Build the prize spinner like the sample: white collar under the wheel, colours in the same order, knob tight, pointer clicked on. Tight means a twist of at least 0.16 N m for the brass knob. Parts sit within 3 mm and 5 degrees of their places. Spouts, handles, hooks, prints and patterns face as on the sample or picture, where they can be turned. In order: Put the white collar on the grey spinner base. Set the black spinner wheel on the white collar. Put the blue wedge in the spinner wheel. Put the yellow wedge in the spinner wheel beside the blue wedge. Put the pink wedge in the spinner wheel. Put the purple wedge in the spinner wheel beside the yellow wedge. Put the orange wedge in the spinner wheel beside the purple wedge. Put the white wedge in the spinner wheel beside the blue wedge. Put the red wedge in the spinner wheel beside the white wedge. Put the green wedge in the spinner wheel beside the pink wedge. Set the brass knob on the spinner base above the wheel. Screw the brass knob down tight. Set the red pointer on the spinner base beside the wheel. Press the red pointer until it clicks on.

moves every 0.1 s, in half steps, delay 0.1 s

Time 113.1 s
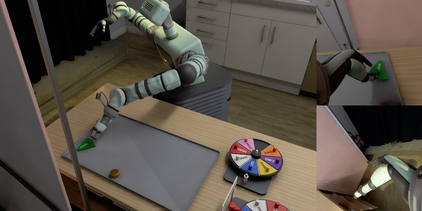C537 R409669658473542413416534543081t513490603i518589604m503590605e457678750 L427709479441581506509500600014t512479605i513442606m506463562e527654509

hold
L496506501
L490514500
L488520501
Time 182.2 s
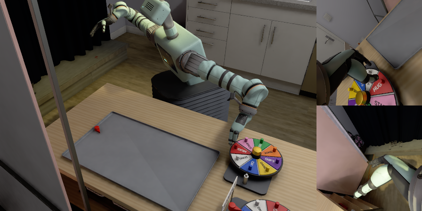C537 R410669658473542413416534543081t513490603i518589604m503590605e457678750 L563696456494600505556499583020t513483604i513438605m505464562e604692528

L401502529510520515500
L401504529509520513500
L403504528509518513500
L403504528512518514500
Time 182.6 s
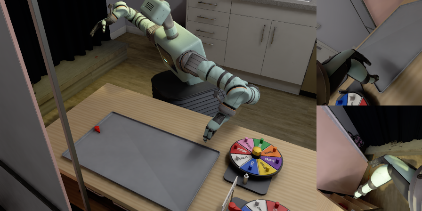C537 R410669658473542413416534543081t513490603i518589604m503590605e457678750 L541698462487598513567499574022t513485604i513437605m505464563e600691523

L403504528511518512500e463502467
L402504526511518512500
L402506526512518511500
L403506528512518511500
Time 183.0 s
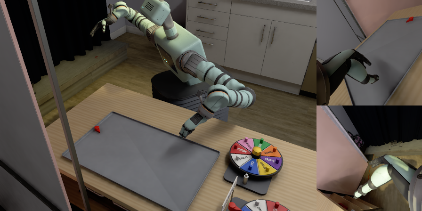C537 R410669658473542413416534543081t513490603i518589604m503590605e457678750 L519699468481595524577499564022t513485604i513437605m505464563e592690516

L403504528512518511500
L402504526512518511500
L402504526512518511500
L402504526512518511500
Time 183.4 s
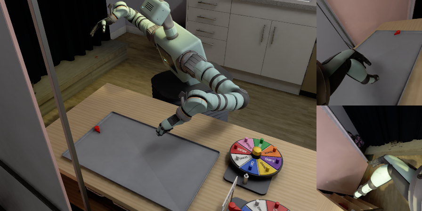C537 R410669658473542413416534543081t513490603i518589604m503590605e457678750 L497701474479591536585499552022t513485604i513437605m505464563e581686509

L402504526511518509500
L400506527513518508500
L403506528513518508500e425462471
L409504523513516508500e423476475
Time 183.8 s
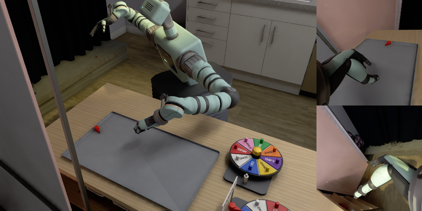C537 R410669658473542413416534543081t513490603i518589604m503590605e457678750 L475703481481586548592498539022t513485604i513437605m505464563e566679503

Re497500499 L416502519513512508500e419512478
L413502518512514507500e406554479
L403504525512516507500e388568485
L398506528512516507500
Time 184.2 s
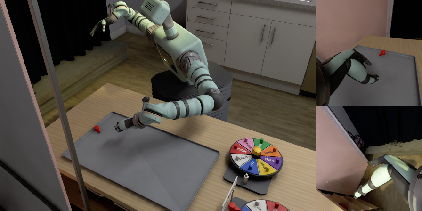C537 R410669658473542413416534543081t513490603i518589604m503590605e457678750 L456705486484579559596499528022t513485604i513437605m505464563e546686499

L403504528511514505500
L414504527507510503500
L426508526504506502500
L444512524501504502500
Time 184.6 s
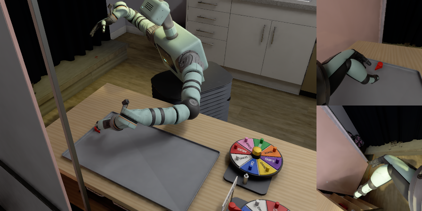C537 R409669658473542413416534543081t513490603i518589604m503590605e457678750 L436707492488574566598499518022t513485604i513437605m505464563e525692501

L460516520
L479516515
L492516510
L499510506
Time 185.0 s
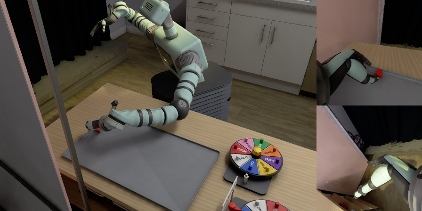C537 R409669658473542413416534543081t513490603i518589604m503590605e457678750 L428710495489574566599499517022t513485604i513437605m505464563e520694502

hold
hold
hold
L503504508501500502500
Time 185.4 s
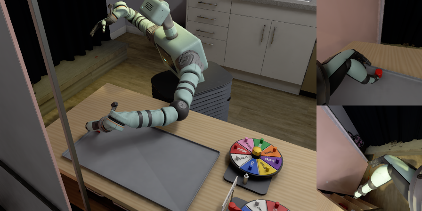C537 R409669658473542413416534543081t513490603i518589604m503590605e457678750 L428712496489574566598499517022t513485604i513437605m505464563e520695502

L501512516
L501516519
L502516521500502500500t500498500i500502500
L501512516t500495500i500504500
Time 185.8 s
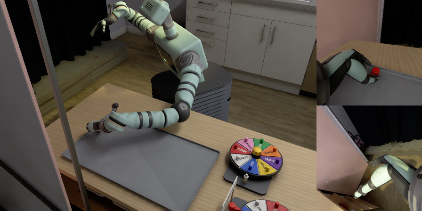C537 R410669658473542413416534543081t513490603i518589604m503590605e457678750 L428716499489574566599500517021t513484604i513437605m505464563e522698502

L501508512
Li500503500
L502498503t500497500i500503500
Lt500497500
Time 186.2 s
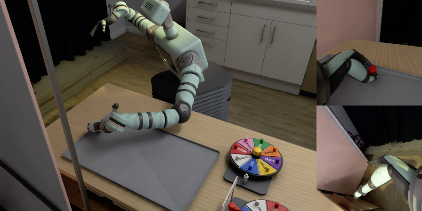C537 R410669658473542413416534543081t513490603i518589604m503590605e457678750 L428717501489574566599500516014t513480604i513442605m505464563e522699503

Lt500497500i500503500
Lt500497500
Lt500497500i500503500
Lt500497500
L503494501t500501500i500499500
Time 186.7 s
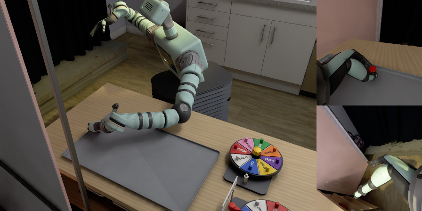C537 R410669658473542413416534543081t513490603i518589604m503590605e457678750 L428717501489574567599500516010t513477604i513444605m505464563e522699503

L503478501t500496499i500503499m500500499
L506460501t500494498i500506498m500500497
L522446493498498501500t500495499i500505499
L543442481500496500500m500500497
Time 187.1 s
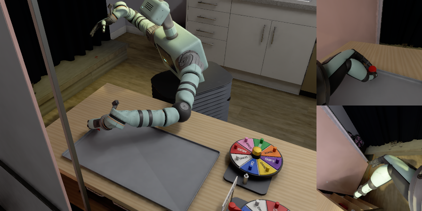C537 R409669658473542413416534543081t513490603i518589604m503590605e457678750 L428712500489574566599500517009t513476604i513445605m505463561e522697502

L567454467500490500500t500496499m500500497
L586472456500482500500t500494499i501505499
L593484456500472500500t500493498i501507498m500500497
L593490456503466501500t501492498i501508498
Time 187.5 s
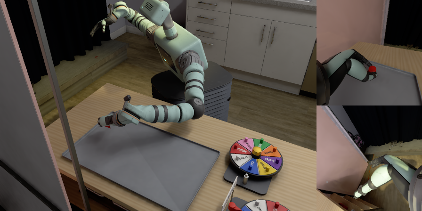C537 R410669658473542413416534543081t513490603i518589604m503590605e457679750 L446703491479574564595500531008t513475604i513445605m505463558e543689499

L592492457502466499500t501491498i501510498m500500497
L589492461500466500500t501490497i501511497e597458518
L586494463500466500500t501489497i502511497m500500498e588488522
L589494461502466499500t501487496i502512496m500499498e579514524
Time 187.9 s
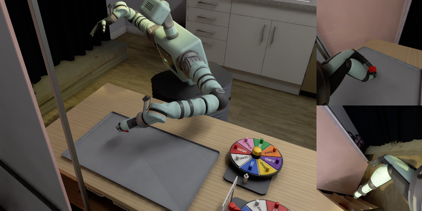C537 R410669658473542413416534543081t513490603i518589604m503590605e457678750 L464702481462574556584501555008t513475604i513446605m505463555e566681502

L590494458502464499500
L592492457499464498500
L592490457499464498500
L593492459502464499500
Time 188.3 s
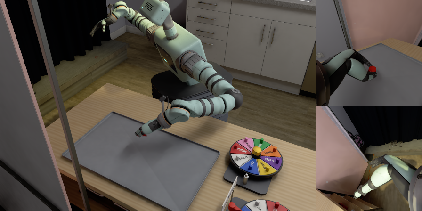C537 R410669658473542413416534543081t513490603i518589604m503590605e457678750 L483700471449574544566501575008t512475604i513446605m505462553e581686509

L592494457502464499500
L592494457500462500500
L592494457500462500500
L590494458502464499500
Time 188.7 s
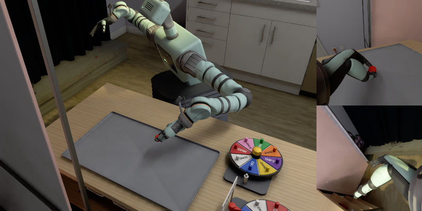C537 R410669658473542413416534543081t513490603i518589604m503590605e457678750 L500699463440574530546500589008t512475604i513446605m505462553e590689515

L590494458502464499500
L590496458500462500500
L590496458500462500500
L590494458502462499500
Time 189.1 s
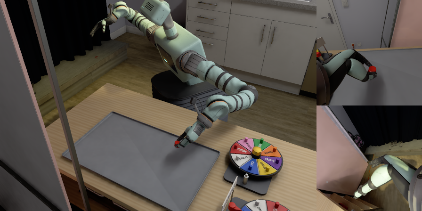C537 R410669658473542413416534543081t513490603i518589604m503590605e457678750 L521698451433574511516500599008t512475604i513446605m505462553e600690523

L588494459501464497500
L588494459499464498500
L587492460500462500500
L587492460500462500500
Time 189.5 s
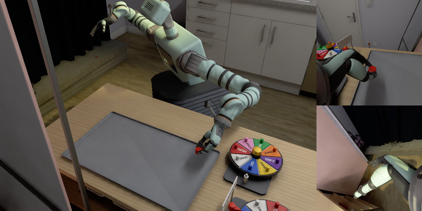C537 R410669658473542413416534543081t513490603i518589604m503590605e457678750 L538697443433574495493500600008t512475604i513446605m505462553e603689527

L587494460499464498500
L587494460500464500500
L586496459500464500500
L586496459500468500500
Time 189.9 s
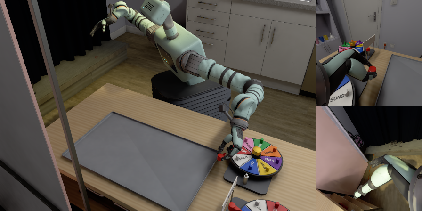C537 R410669658473542413416534543081t513490603i518589604m503590605e457678750 L556695433436574478466499594008t512475604i513446605m505462553e606687529

L579498463500476500500
L568502468499484498500
L554510473499490498500
L540514480
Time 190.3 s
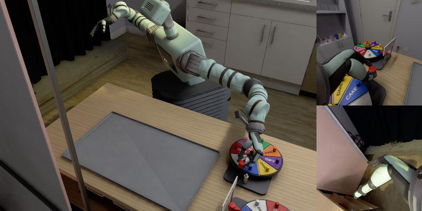C537 R410669658473542413416534543081t513490603i518589604m503590605e457678750 L573697424441574468452500587008t512475604i513446605m505462553e605687528

L525518490
L511516498
L503508501
hold
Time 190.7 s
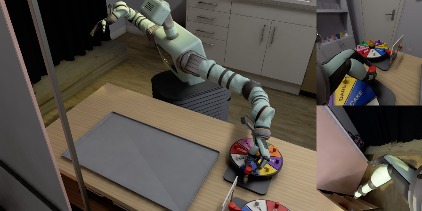C537 R410669658473542413416534543081t513490603i518589604m503590605e457678750 L576700422441574467451500587008t512475604i513446605m505462553e604688527

hold
hold
L499500503
L499504503
L497506502500498500500
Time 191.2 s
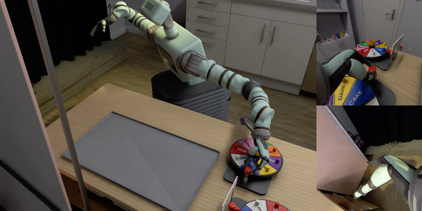C537 R410669658473542413416534543081t513490603i518589604m503590605e457678750 L576701422441574467451500587008t512475604i513446605m505462553e604689528

L498506501
L501504502
L501506502
L499506503
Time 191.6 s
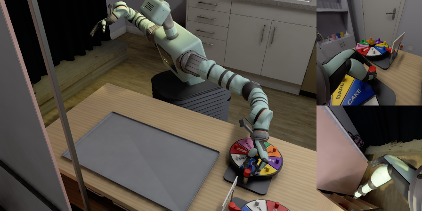C537 R410669658473542413416534543081t513490603i518589604m503590605e457678750 L576703422442574467450500587008t513475604i513446605m505462553e604690528

L499506503
L501506502
L501504502
L501502502
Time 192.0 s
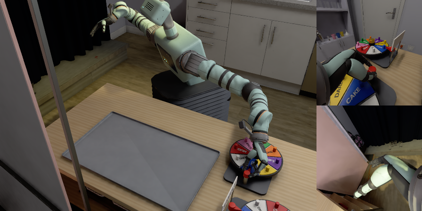C537 R410669658473542413416534543081t513490603i518589604m503590605e457678750 L576705422442574467450500587008t512475604i513446605m505462553e604691528

hold
L501500502
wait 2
Lt501493498i501507498
Lt500499500i500501500
Lt500501500i500499500
Lt500502500i500499500
Lt500502500i500498500
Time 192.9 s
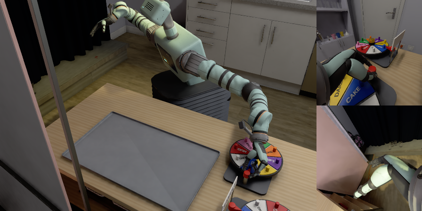C537 R410669658473542413416534543081t513490603i518589604m503590605e457678750 L576705422442574467450500587010t513476604i513444605m505462553e604691528

Lt500503500i500498500
Lt500507500i500494500m500501503
Lm500500505
Li500495500m500500505
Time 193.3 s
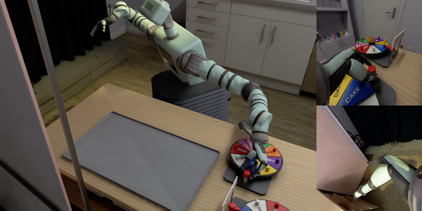C537 R410669658473542413416534543081t513490603i518589604m503590605e457678750 L576706422442574467450500587016t512481604i513441605m505463555e604691528

Lm500500505
Lm500501504
Lm500501504
L501490502
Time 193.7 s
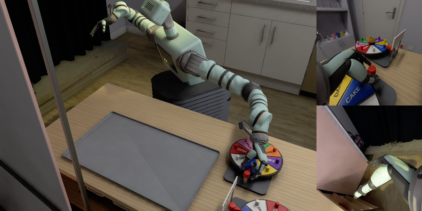C537 R410669658473542413416534543081t513490603i518589604m503590605e457678750 L576706422442574467450500587021t512484604i513437605m505463561e604691528

L501480502499500498500
L501478502500498493500
L499482503503496486500
L497484502503492479500
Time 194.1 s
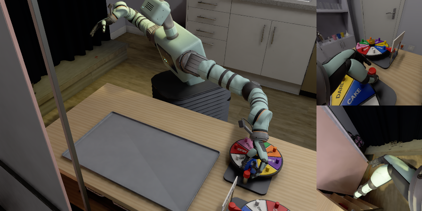C537 R410669658473542413416534543081t513490603i518589604m503590605e457678750 L576703422444576467450501586021t512484604i513437605m505464562e604689528

L497486502504488471500
L497486502505488468500
L497486502505488465500
L494488502505488465500
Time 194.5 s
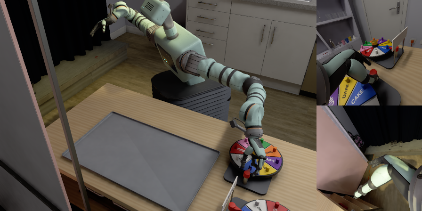C537 R410669658473542413416534543081t513490603i518589604m503590605e457678750 L576701422466587465444510582021t512484604i513437605m505464562e603679525

L496488501508486466500e475480478
L496488501508486466500e470490474
L496488501506488467500e470482474
L497488502507488468500e471480476
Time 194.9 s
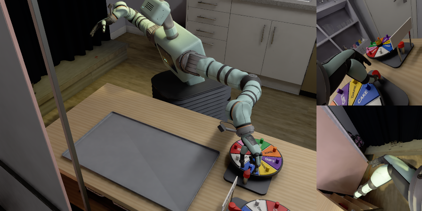C537 R410669658473542413416534543081t513490603i518589604m503590605e457678750 L575699422494595468440522577021t512484604i513437605m505464562e597675520

L497488502508490473500e470490477
L498492501506492477500e474496479
L497494502505492482500
L498492504504494488500
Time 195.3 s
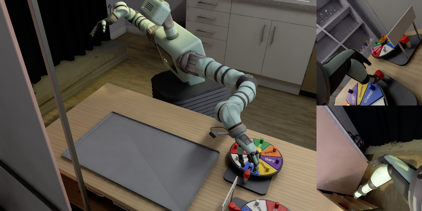C537 R409669658473542413416534543081t513490603i518589604m503590605e457678750 L575698422515595473440530574021t512484604i513437605m505464562e592673516

L501496504502496492500
L499494503501498494500
hold
hold
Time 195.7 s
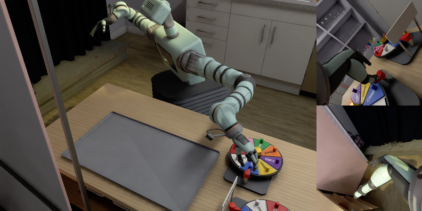C537 R410669658473542413416534543081t513490603i518589604m503590605e457678750 L575697423521595475440533573021t512484604i513437605m505464562e590672515

hold
Lt510496501i500492500m500500504
Lt532481496i502476498m499493523
Lt544462483i505456488m497460542
Lt536448469i506452478m498422530
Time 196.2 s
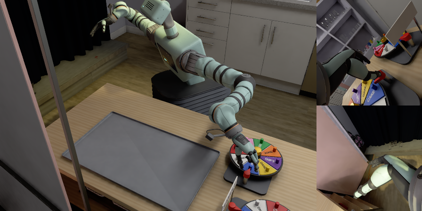C537 R410669658473542413416534543081t513490603i518589604m503590605e457678750 L575697423521595475440533573021t540470602i514415604m504458585e590672515

Lt508443461i505468482m499418505
Li506485488m500443485
L501496504t489479485i504497497m500477486
Lt492495498i500507506m500499499
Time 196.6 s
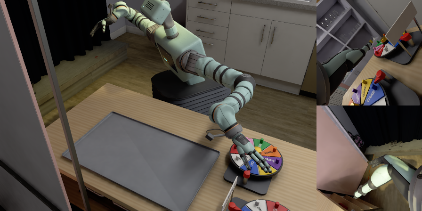C537 R410669658473542413416534543081t513490603i518589604m503590605e457678750 L575697423521595475440533573024t554417565i520383586m503379593e590672515

Lt496509507i494530519m499530514
Lt491522511i493558522m500572504
Lt482534508i495566513m502579475
Lt472540497i499552502m503557459
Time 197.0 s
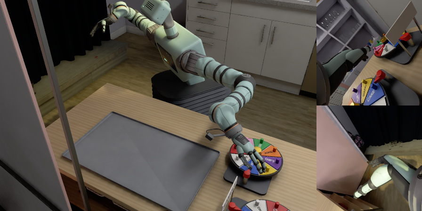C537 R410669658473542413416534543081t513490603i518589604m503590605e457678750 L575697423521595475440532573000t541432574i514431608m503441598e591672515

Lt478530496i500527497
Lt485518495
Lt493507498m500501495
L504498502i500503499
